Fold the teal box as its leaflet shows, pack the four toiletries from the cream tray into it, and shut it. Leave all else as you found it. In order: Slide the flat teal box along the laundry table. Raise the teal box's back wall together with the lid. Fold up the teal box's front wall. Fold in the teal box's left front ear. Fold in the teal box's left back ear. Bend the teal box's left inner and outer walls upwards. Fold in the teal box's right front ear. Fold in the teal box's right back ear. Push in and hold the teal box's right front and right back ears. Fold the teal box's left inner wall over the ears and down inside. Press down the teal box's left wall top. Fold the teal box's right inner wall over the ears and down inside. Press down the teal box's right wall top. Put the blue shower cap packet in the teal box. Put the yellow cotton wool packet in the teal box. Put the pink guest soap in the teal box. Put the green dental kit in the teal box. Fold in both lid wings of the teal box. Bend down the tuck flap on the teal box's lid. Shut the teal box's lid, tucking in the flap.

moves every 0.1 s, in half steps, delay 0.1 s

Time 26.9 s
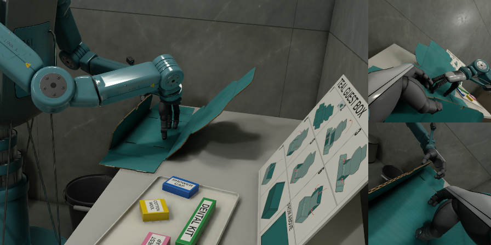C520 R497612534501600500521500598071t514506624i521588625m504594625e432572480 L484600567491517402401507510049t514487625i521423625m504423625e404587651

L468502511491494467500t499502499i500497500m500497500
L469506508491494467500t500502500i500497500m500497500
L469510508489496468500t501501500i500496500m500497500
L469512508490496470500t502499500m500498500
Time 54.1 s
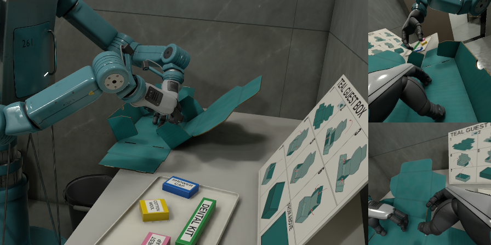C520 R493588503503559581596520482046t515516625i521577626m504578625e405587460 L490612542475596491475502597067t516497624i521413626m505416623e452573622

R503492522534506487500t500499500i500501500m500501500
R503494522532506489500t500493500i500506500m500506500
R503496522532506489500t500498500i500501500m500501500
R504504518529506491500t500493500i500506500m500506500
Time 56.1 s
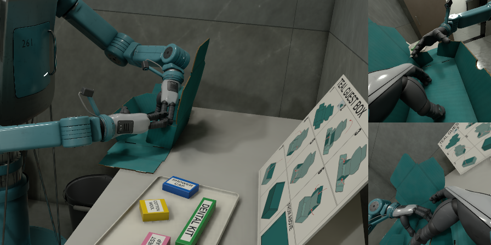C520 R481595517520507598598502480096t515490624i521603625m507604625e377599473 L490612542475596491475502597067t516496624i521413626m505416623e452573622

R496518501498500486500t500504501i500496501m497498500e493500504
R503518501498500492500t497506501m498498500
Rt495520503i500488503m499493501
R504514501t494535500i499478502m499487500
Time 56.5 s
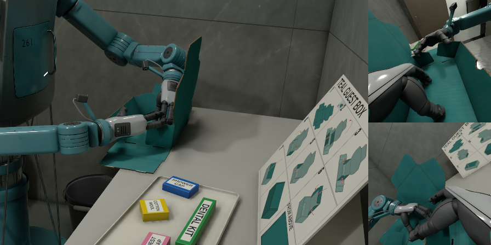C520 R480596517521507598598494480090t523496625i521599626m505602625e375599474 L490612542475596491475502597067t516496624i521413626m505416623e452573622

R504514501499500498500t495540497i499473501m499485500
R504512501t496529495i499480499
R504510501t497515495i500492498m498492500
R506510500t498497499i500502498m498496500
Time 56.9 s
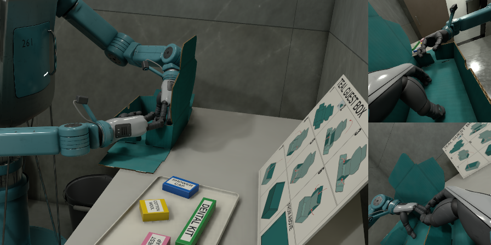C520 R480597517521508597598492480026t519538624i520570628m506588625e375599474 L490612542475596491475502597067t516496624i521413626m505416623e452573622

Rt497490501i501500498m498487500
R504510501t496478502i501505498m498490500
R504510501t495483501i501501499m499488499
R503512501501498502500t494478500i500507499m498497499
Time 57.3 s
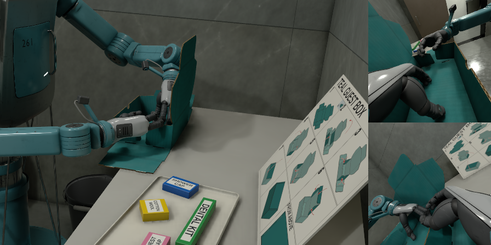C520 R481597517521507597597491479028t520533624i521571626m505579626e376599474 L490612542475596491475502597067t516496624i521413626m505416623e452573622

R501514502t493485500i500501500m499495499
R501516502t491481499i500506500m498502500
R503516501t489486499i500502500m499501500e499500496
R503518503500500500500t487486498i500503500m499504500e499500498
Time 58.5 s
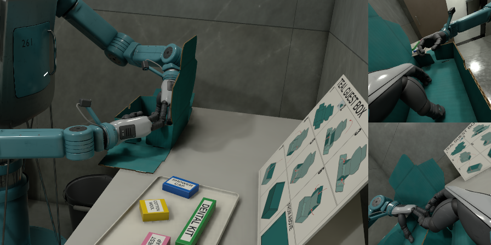C520 R483597516521507597597486480015t521535621i520561622m505568624e378599472 L490612542475596491475502597067t516496624i521413626m505416623e452573622

R506526500501500497500t498514494i500490497m499491498e504502507
R504524501t498504499i500496499m499498500
Rt498499501i500500501m499502501
Rt497493503i500504501m499505502
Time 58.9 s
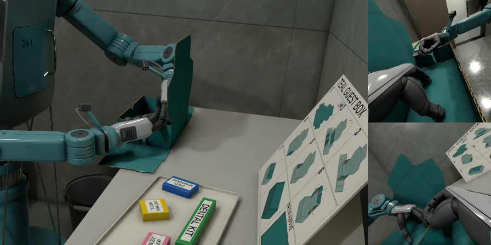C520 R484598516522507597596482480000t519546618i521556622m506559622e379599474 L490612542475596491475502597067t516496624i521413626m505416623e452573622

Rt497490504i500505502m499505502
Rt496487505i500506502m498505502 L496530508
R502522499t496487504i500506502 L494492513
Rt496488503m498503501 L491448518499498504500
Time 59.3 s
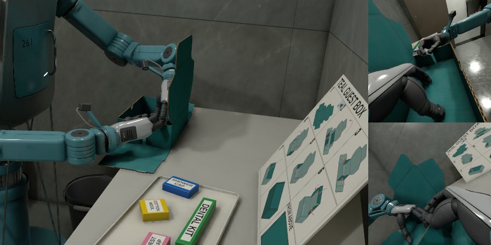C520 R484598517522507597596482480008t520540621i521562624m506564624e379599474 L490612542475596492475502597067t516495624i521413626m505414624e452573622

Rt495489502i500503500m498503501 L492410528496496506500i500499500m500499501
L495400537494492506500
Rt495490502i500502500 L495412548493488511500
L493426555490486514500t500501500
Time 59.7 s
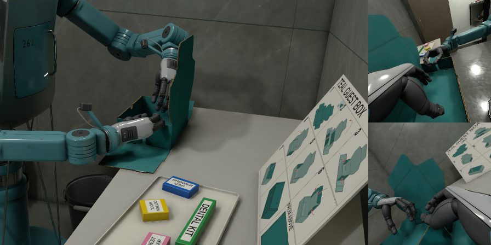C520 R484598516522507597596482480013t521537622i521566625m506565625e379599473 L488594549472595488471504596067t515494625i521412626m504412625e453570629

Rt494490502 L491450556487484517500
L488472554486480521500
Rm498502500 L487488551485476524500
L485498549485474524500i500499500e452506560
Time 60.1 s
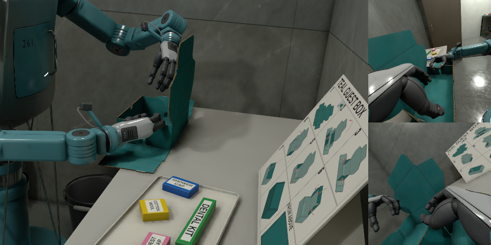C520 R484598516522507597596483480016t521536623i521567625m506565625e380599473 L485584560463589475458508590068t515495625i521412626m504412625e448568640

Rt494491501 L483502550482474523500e448504559
L483502550482474523500
L485504549483474525500
L484504547483474525500m500499500
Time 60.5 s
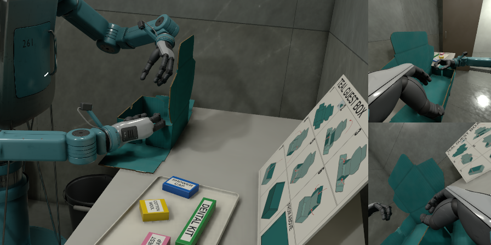C520 R484598516522507597596483480016t521536623i521567625m506566624e380599473 L481583570456578456439510579068t515495625i521411626m504412625e437569653

L482502548482474523500
L482502548482474523500
L483504550483474525500
L482504548483476525500t500501500i500499500
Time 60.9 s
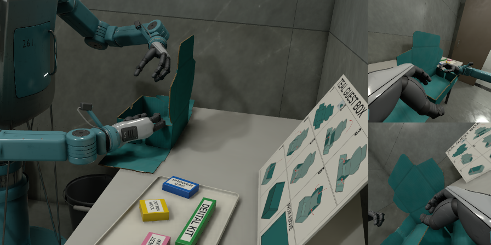C520 R484598516522507597596483480016t521536623i521567625m506566625e380599473 L477583580454563437424508564069t515495625i521411626m504411625e424568663

L482504548484476522500
L481504546484474522500
L482510542483474525500
L484516535483474525500m500499500
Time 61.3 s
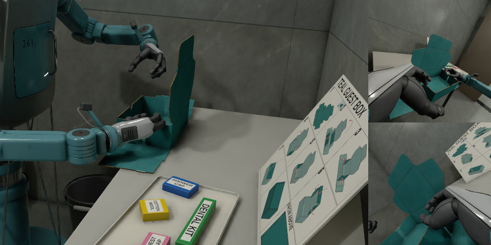C520 R484598516522507597596483480016t521535623i521567625m506566625e380599473 L473583589458547422412501548070t515496625i521411626m504411625e410565670

L488524527482474523500
L488528523482474523500
L490532520482474523500
L489532518483474525500t500501500
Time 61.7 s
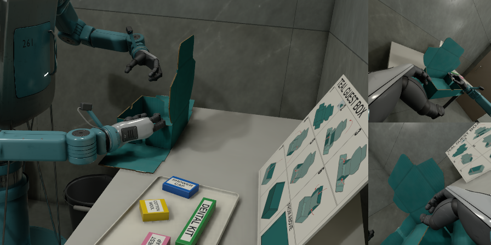C520 R484598516522507597596483480016t521535623i521567625m506566625e380599473 L470587595468529410405491530070t515496625i521411626m504410625e397567671

L489532518483474525500
L489532518482474523500
L489532518484474522500
L489530516484476522500i500499500
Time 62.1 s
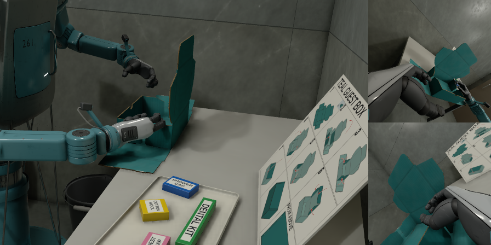C520 R484598516522507597596483480016t521535623i521567625m506566625e380599473 L468592598481515403403479516071t515496625i521411626m504410625e385571668

L489530516482474523500
L487532517482474523500
L487532517482474523500
L489530516483474525500t500501500m500499500
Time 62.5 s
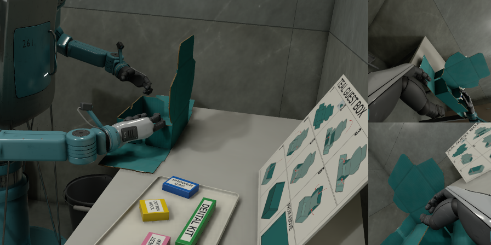C520 R484598516522507597596483480016t521535623i521567625m506566625e380599473 L466598602501499400407463499071t515496625i521410626m504410625e375573663

L489530516485474524500
L490528514484476522500
L494518508490484514500
hold
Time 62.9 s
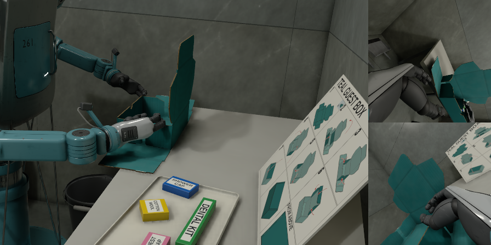C520 R484598516522507597596483480016t521535623i521567625m506566625e380599473 L464604606520488403416447489072t515497625i521410626m504409625e367573659

hold
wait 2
L500500500
hold
L499500498
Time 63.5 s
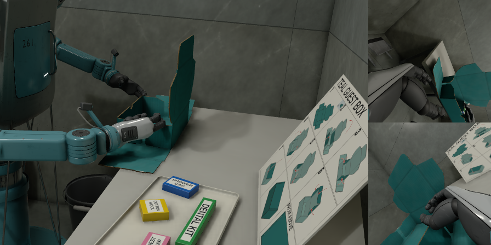C520 R484598516522507597596483480016t521535623i521567625m506566625e380599473 L464604606521488403416447488072t515497625i521410626m504409625e366573659

hold
L502500499
hold
L505506496
L522534482e525522492
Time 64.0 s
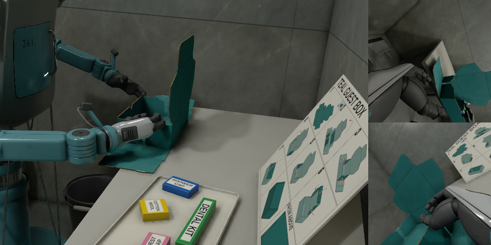C520 R484598516522507597596483480016t521535623i521567625m506566625e380599473 L464604606521488403416447488072t515497625i521410626m504409625e365573659

L537560467
R497524503 L546556460
L542538461502500499500
L537514471506504498500
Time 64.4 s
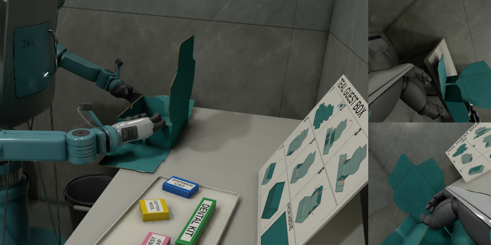C520 R484598516522507597596483480016t521535623i521567625m506566625e380599473 L469612601521488403416447488072t515497625i521410626m504409625e373580655

L530498482511508494500
L521488493518514490500
L513482500523518488500
L505480503527520487500
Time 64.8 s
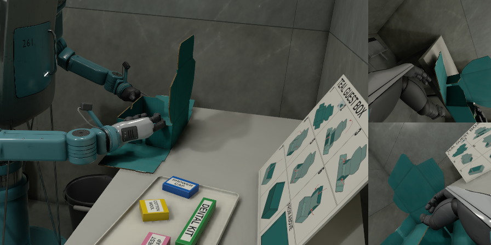C520 R484598516522507597596483480016t521535623i521567625m506566625e380599473 L475614596517492402414450489072t515497625i521410626m504409625e381582656

L503480503527522485500
L503480503527522485500
L505480503528522482500
L507482502525520479500t500496500i500502500m500501500
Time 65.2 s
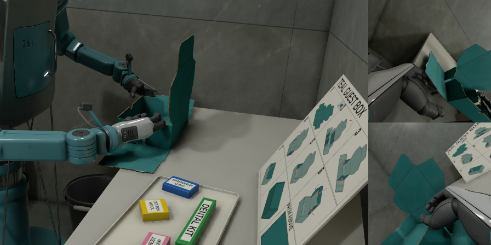C520 R484598516522507597596483480016t521535623i521567625m506566625e380599473 L476610597500513401407463495072t515497625i521410626m504409625e387575664

L508486506524516477500t500499500i500501500m500502500e521480518
L511488507521514474500t500497500i500502500e514490510
L513490506520514470500t501491500i500506500m500504500e508502499
L515490506517514469500t501485500i500510500m500506500e504510492
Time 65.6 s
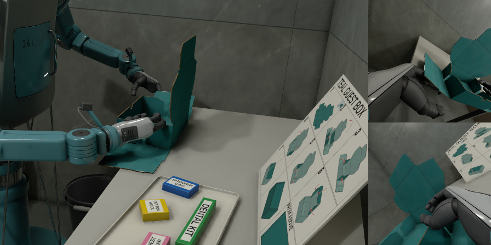C520 R484598516522507597596482480017t521535623i521567625m506568625e380599473 L477607598491532405402479502069t515495625i521411626m504411625e392571668

L515490506517512469500e504508492
L515490506517512467500t499506500i500497500m500499500
L513490506519512467500t499508500i501495500m500499500
L512490504519512468500t499509500i501493500
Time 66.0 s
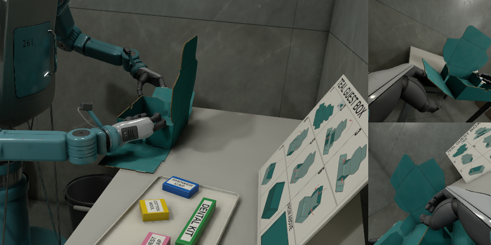C520 R484598516522507597596482480018t521535623i521567625m506568625e380598473 L479606599492545411401502510051t516483625i521419626m504416625e392573666

L513490502517512469500
L512486498515514468500
L510482492514512466500
L508480487514512466500
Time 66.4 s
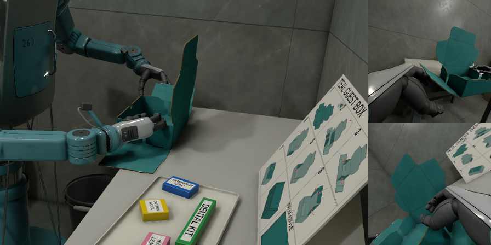C520 R484598516522507597596482480019t521534623i521567625m506569625e380599473 L482603600496558419405523521063t515492625i521413626m504415625e393575665

L510480486512512467500m500499500
L511480484510514467500
L511480482508516466500t500501500i500499499m500498500
L510482478504520467500
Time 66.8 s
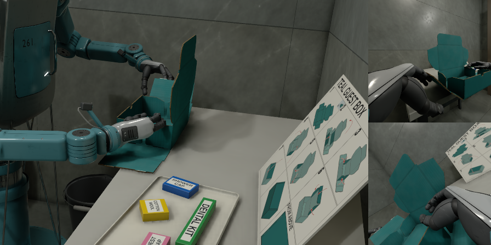C520 R484598516522507597596482480018t522534623i521567625m506568625e380598473 L484600598504565424414541531064t515492625i521413626m504414625e394578662

L510484478503522470500t500502500i500498500m500498500
L511482475501524470500i500498500
L512484473499524471500t500503500i500497500m500498500
L513484468500526473500
